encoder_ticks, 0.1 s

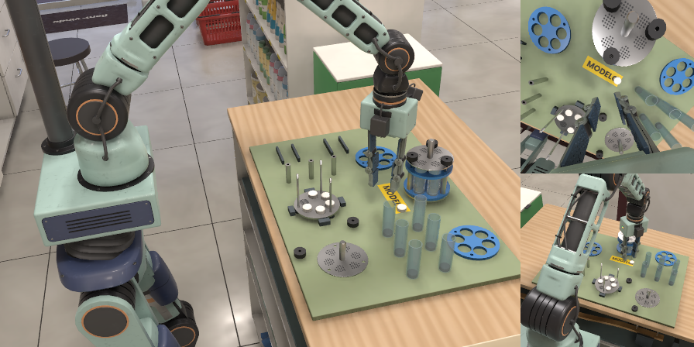R joints 5 40 -2 92 2 48 -54, 565 -65 99, -1 0 -100, 71 -70 0, 34. Torso joints 438. Base. Camera 148 -1032 832, 13 82 -56, 98 -20 -7
2110,2502,2024,3094,2069,2599,1438,34,438,0,0,2048

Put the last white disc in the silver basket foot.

2130,2533,2050,3058,2046,2604,1351,34,438,0,0,2048
